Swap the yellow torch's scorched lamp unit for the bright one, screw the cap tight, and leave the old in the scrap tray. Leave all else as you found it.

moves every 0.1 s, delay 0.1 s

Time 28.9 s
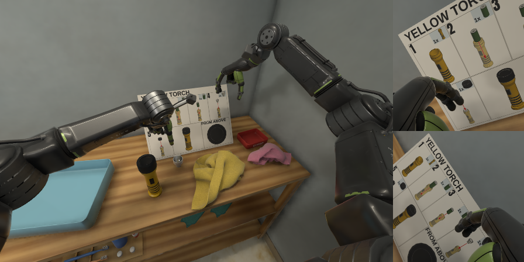C538 R530561388500600500427500568076t515501624i524592626m507592625r490540566l478539560e589544318 L471589360513599507548500412058t515490625i524416626m506417625r490460566l479461559e419548282 E478538

R480502482500511500500 L475471489503507491500t500511500i500489500m500489500
R476503479500513499500 L477482488504507487500
R475504479500514499500 L478491486504508484500
R474504479500514500500 L478494485504509483500
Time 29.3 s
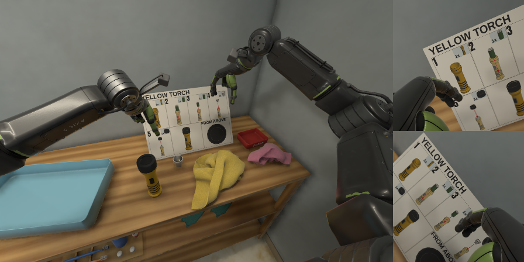C538 R524562383499600500436500577076t515501624i524592626m507592625r490540566l478539560e590544317 L462577357524597510540500408073t515497625i524409626m506409626r490460566l479461559e404547275 E478538

R474503478500514500500 L479497484504509483500
R475503478500514500500 L480500484504509483500
R475504478500514500500e486493507 L480502484503509483500
R475504478500514500500 L480504483503509483500
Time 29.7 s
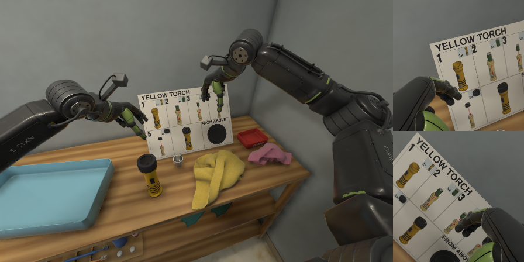C538 R512565373500600500455500589076t515501624i524592626m507592625r490540566l478539560e587543319 L454574350551585511525497403080t515501625i524406626m506406625r490460566l479461559e389556263 E478538

R474503478500514500500 L481505483504509483500
R474504478499514500500 L482507482504509483500
R475504478499514500500 L484509482504509483500
R475504479500514500500 L485511482504508483500
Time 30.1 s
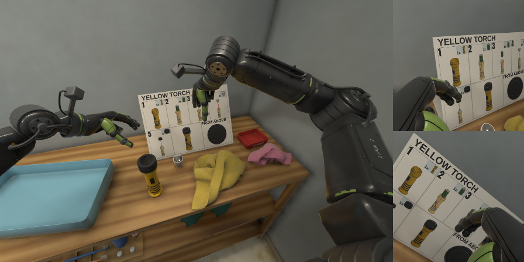C538 R501567364500600500475500597076t515501624i524592626m507592625r490540566l478539560e579541323 L446577343572569507511498401080t515501625i524406626m506406625r490460566l479461559e381567250 E478538

R475503479500514499500 L488512482504504484500
R475504478500514499500 L491514481504500485500
R475504478500514500500e465490506 L494517480504493487500
R475504478500514500500e467481502 L497519481504487488500
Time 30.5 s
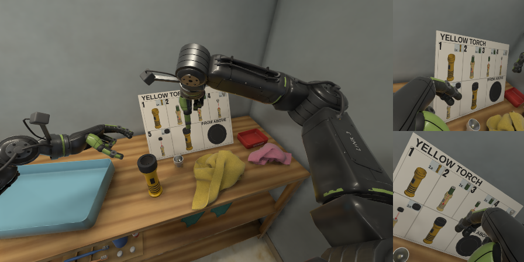C538 R491569355500600500496500600076t515501624i524592626m507592625r490540566l478539560e566539326 L442581336586550506505503400080t515501625i524406626m506406625r490460566l479461559e379579238 E478538

R475503478500514500500e466475499 L500519481504485489500
R475503478500513500500e465476497 L503520482504485489500
R477504480499512500500e466477495 L505519485503486490500e501514472
R479504482499512500500e468479493 L508518486503487490500e512530476
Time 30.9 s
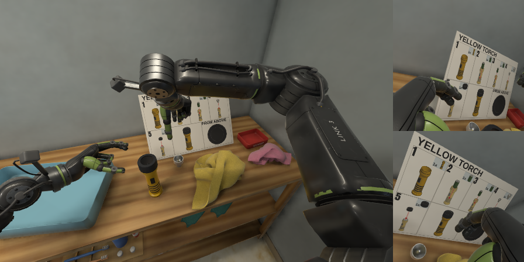C538 R480571346500600501516499599076t515501624i524592626m507592625r490540566l478539560e552530327 L441589329590534527527506404080t515501625i524406626m506406625r490460566l479461559e376584222 E478538

R480503482500512500500e467479490 L510517487504487490500e526549474
R479504480500512500500e465479488 L511518487504486490500
R477504479500513500500e463480485 L510520487503485490500
R477503479500513500500e462480482 L510521487504484489500
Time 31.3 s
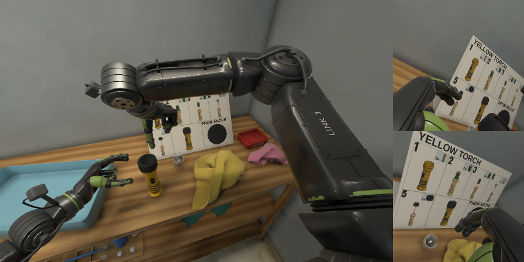C538 R470573338500600500534500594076t515501624i524592626m507592625r490540566l478539560e538520322 L444597324587518546546506411080t515501625i524406626m506406625r490460566l479461559e387603210 E478538

R480503482500511500500e467486483 L510522487504485489500e575551468
R486502486500509500500e475492487 L510520488503486490500e577539472
R492501492499505500500e485495491 L508515492502489493500e559524481
R497500497 L505506496e529509491
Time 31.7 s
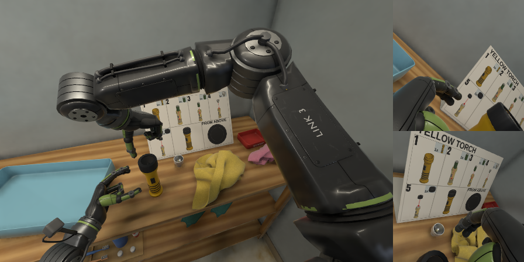C538 R461575331501600501550499587076t515501624i524592626m507592625r490540566l478539560e524514316 L447605320576503565565501424080t515501625i524406626m506406625r490460566l479461559e417624198 E478538

hold
R501500499500500500500
R501499499 L501500500
hold
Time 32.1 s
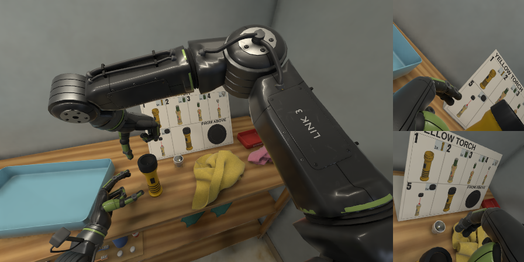C538 R460575330501600500551500586076t515501624i524592626m507592625r490540566l478539560e522514315 L448607319573500569569500427080t515501625i524406626m506406625r490460566l479461559e424626195 E478538

Lt500503500i499497500m500498500r500501505l500501501
Lt500507499i498492499m499494500r499498525l501502514
Lt501509499i498490499m498490500r496473550l499491538
Lt501508499i498493499m498490500r497442549l493459547
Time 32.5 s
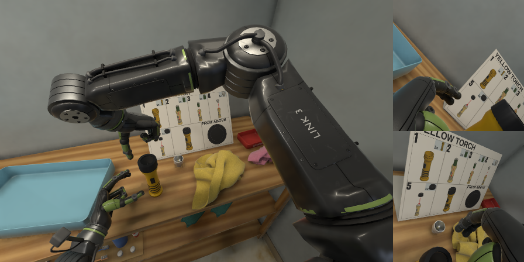C538 R460575330501600500551500586076t515501624i524592626m507592625r490540566l478539560e522514315 L448607319573500569569500427086t515504624i523402626m506404625r490462574l479463563e424626195 E478538

Li499496499r498441530l491438530
Lr501464508l494448507
Lt500501500r501483498l499473494
Lr500491498l501489495
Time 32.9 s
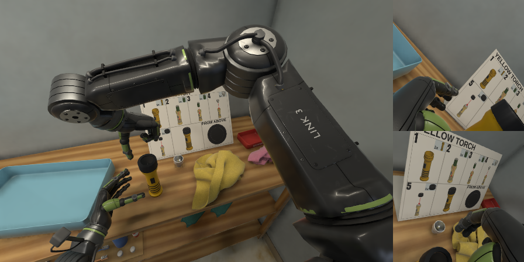C538 R460575330501600500551500586076t515501624i524592626m507592625r490540566l478539560e522514315 L448607319573500569569500427096t515512623i521396625m504394625r487403624l471407608e424626195 E478538

R502505499t500504501m500499500 L505502501t500489502i500512501m500512500r500506498l500505502
R503514498t500510501i500497500m499496500r500500498l501500499 L511507503t500488502l500505502e515505502
R503521498t500504500i500499500m500499500r500500499l501500500 L516509506t500486501i500511500m500511500r500511500l500511504e523507505
R503522498t500508500i500497500m500496500r500500498l500500498 L518508509t499490500i500508499m500512500r500512500l500506501e526508508
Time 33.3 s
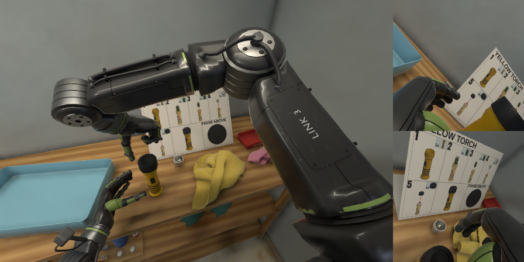C538 R460578330501600500551500586071t515505625i524591626m507591625r490540566l479539560e522515315 L450608320573500569569500427084t515504625i521406626m504403626r488404622l473407608e427627196 E478538

R502520498t500499500i500499500m500498500r500500501l500500501 L517504510t499491500i500508500m500511500l499504500e523507511
R502517499t500507500i500495500m500494500r500500499l500500499 L516501511t500497500i500504500m500505500r500504500l499500499e519505512
R501514499501501501500t500495500i500499500m499500500r500500501l500500501 L514499511t500498500i500504500m500504500r500502500l499498499
R501514499m500501500 L512499510t500498500i500502500l499497498
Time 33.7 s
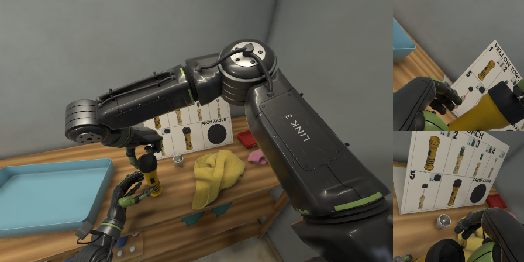C538 R461586330501600500551500586064t515509625i524589626m506588625r490540565l479539559e520519317 L455611323573500569569500427064t515493625i521414626m504414626r488415622l473417611e436630200 E478538

R501511499500500500500 L509499507r500502500l499496498
Ll499494498
Lt500501500l499491498
Lt500495500i500504500m500502500l499492498
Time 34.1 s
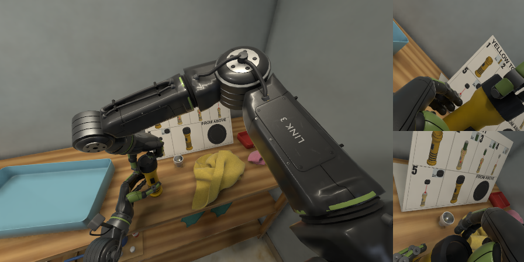C538 R461592329500600500551500586068t515505625i524588626m506588625r490540566l478539559e520521318 L460611327573500569569500427060t515491625i521417626m504417626r488416622l473417611e440631203 E478538

Rt500503500i500496500m500495500 Lt500498500i500500499m500500499l499498499
Lt500494499i500503499m500502499l500502500
Rm500495500 Lt500501499i500498500m500499500l500503500
Rt500503500i500496500m500495500
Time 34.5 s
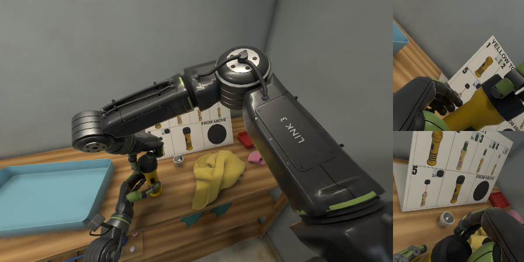C538 R461592329500600500551500586065t515506625i524586626m506586625r490540566l478539559e520521318 L460611327573500569569500427056t515489625i521419625m504418625r488416622l472412610e440631203 E478538

Ri500496500m500495500 Lt500503500
Rt500503500i500496500m500495500 Li500499500
Ri500496500m500495500
Rt500498500i500495500m500495500
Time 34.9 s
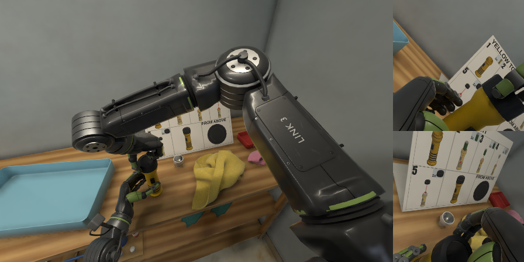C538 R461592330500600500551500586055t515509625i523580626m506579625r490540566l478539559e520521318 L460611327573500569569500427058t515490624i521417625m504417625r488416622l472414609e440631203 E478538

R501499499500508500500i500495500m500500499
R501499499500522500500i500494500m500501500
R500500499500531500500t500506499i500497499m500496499
R499499499500534500500t502525497i499490498m500488497r500500498l501500498e482520499
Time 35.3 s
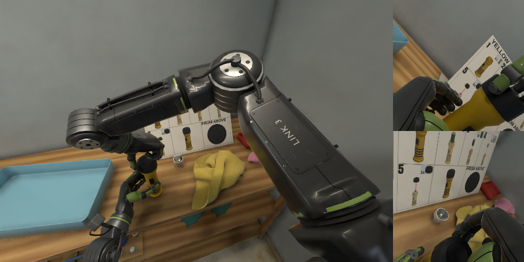C538 R461592330500600500568500573055t515506625i524576626m506578625r490540566l478539559e517522317 L460611327573500569569500427058t515490624i521417625m504417625r488416622l472414609e440631203 E478538

R500499499500527500500t504541491i498483496m499481494r500500497e488522502
R502499499500513500500t504544489i498480495m499480493l501500497
Rt504544488i498477494m499477493r500500497l501500497
R502499499500500500500i498476494r500500497
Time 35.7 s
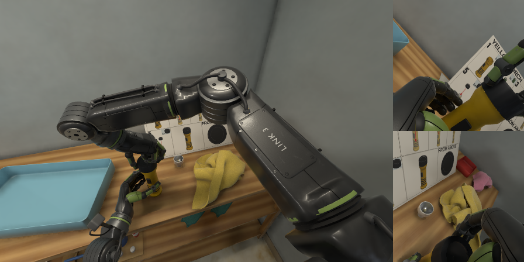C538 R461592329500600500587500549050t515510624i524576625m506576625r490540563l479539557e512529317 L460611327573500569569500427058t515490624i521417625m504417625r488416622l472414609e440631203 E478538

Rr500500497l500500498 Lt500495500i500505500m500505500r500505500l500504500
Rm500478492r500500497l500500498
Lt500495500i500505500m500505500r500505500l500504500
Rt503545487r500501497l500501498 Lt500496500i500505500m500505500r500505500l500504500
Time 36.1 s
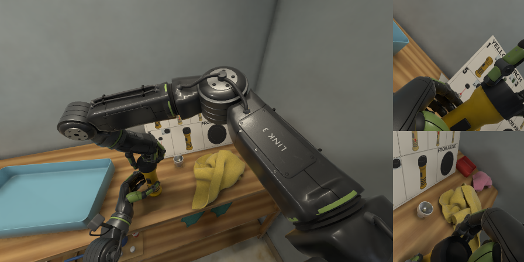C538 R461592330500600500587500549050t515510625i524575625m506574625r490540560l479539554e512529317 L460611327573500569569500427050t515486624i521421625m504421625r488420622l472418609e440631203 E478538

Lt500496500i500505500m500505500r500505500l500504500
Lt500496500i500505500m500505500r500505500l500504500
Rr499501499l500501499 Lt500496500i500499500m500500499r500506500l500504500
Lt500496500i500499500m500499500r500500499l500504500
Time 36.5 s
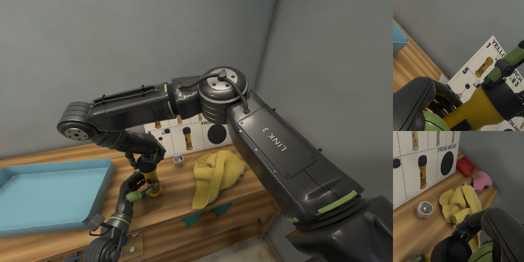C538 R461592329500600500587500549050t515510624i525575625m506575625r490541557l479540552e512529317 L460611327573500569569500427041t515482624i521425625m504425626r488425622l472423609e440631203 E478538

Lt500496500l500504500
Rr500501499l500501499 Lt500496500l500504500
Lt500496500l500505500
Lt500499500r500500501l500505500
Lt501486497i500508499m500505499r500501500l501500500
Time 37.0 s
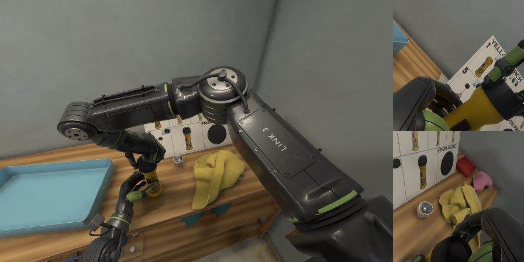C538 R461592330500600500587500549050t515510624i525575625m506575625r490542556l478542551e512529317 L460611327573500569569500427039t515478625i521424625m504424626r488424621l472429610e440631203 E478538

Lt503471490i499517496m500509497r500503500
Lt504460483i499522494m500512496r500506499
Ll500503500
Lt504461483i500522494m500513496r500506499
hold
Ll500503499
R502499500 L501500500m501512497
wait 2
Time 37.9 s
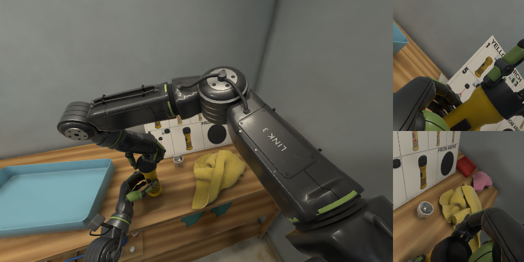C538 R461592330500600500587500549050t515510625i525575625m506575625r490542556l478542551e512529317 L460611327573500569569500427034t515475624i521426625m503426625r487425622l472429609e440631203 E478538

Rt505545487r500501499
hold
R501499500500499500500t505543488i497478494
R501499500500493500500t504542489i497479495m500480493
R501499500501483500500t504540490e507490500
R501499500501467500500t502539490i497480495m500481493e515481501
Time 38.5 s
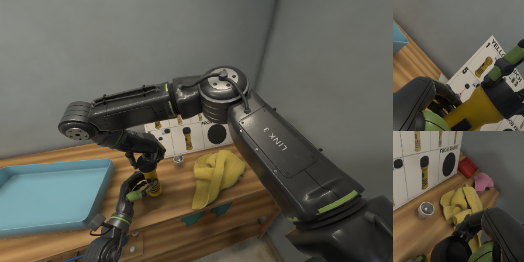C538 R461592330500600500585500553050t517510625i524575625m506574625r490543556l478542551e513529318 L460611327573500569569500427034t516475624i521426625m504426625r487425621l472429609e440631204 E478538

R500499501500454500500t499539491m499482494
R500499501500448501500t496538491m500483494
R499499501501446501500
R499499501501446500500
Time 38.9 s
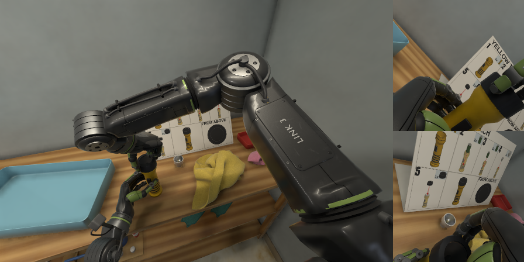C538 R461592330500600500540500592050t519509625i523575625m506573625r490543555l478542551e523523320 L460611328572500569569500428034t516475624i521426625m504426625r487426621l472429609e440631204 E478538

R499499500501447500500t499538492i498482496
R499499500500447500500e548506509
R499499500500447500500
R499499499500450501500e542512505
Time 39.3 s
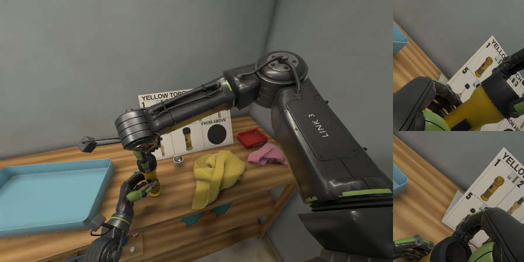C538 R460592330501600500471500596050t516509624i523575625m507574625r490543555l478542551e542524325 L460611327573500569569500427034t516475624i522426625m504426625r487426621l472429609e440631203 E478538

R500499499500453501500
R500499499500456501500
R500498499500459501500
R499498499500463500500t500531495i499486497m499486496e509515503
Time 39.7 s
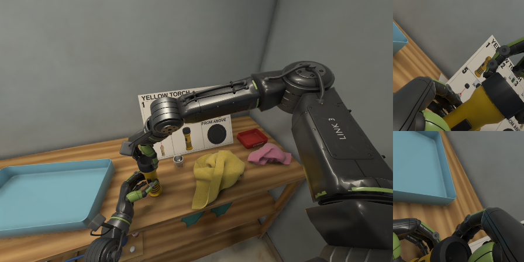C538 R459592329500600500410500544050t516509624i523575625m507574625r490543555l478542551e556530326 L460611327573500569569500427034t516475624i522426625m504426625r487426621l472429609e439631203 E478538

R500498499499480500500t500512499i499494499m500494499
R500499499499500501500t500499500i500501500m500501500
R501499499499518500500t500497500i500503500m501503500
R502499499500530500500t500495500i500505500m500504500e495494499
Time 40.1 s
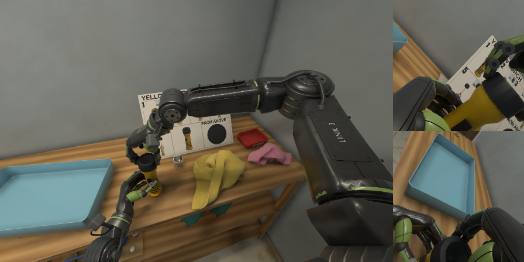C538 R459591329500600501401500516052t515508624i524576625m506575626r490543555l478542551e558533327 L460611327573500569569500427034t516475624i522426625m504426625r487426621l472429609e440631203 E478538

R502500500500537500500t500488499i499516499m500517499r500499502l500499501e491508503
R502500500500545500500t500493500i499518499m499519499r500498506l501498505e481517506
R501499500500551500500t500501500i500509500m500510500r500499504l500498504
R500499499500553500500t500506500i500499500m500499500r500499507l501498504
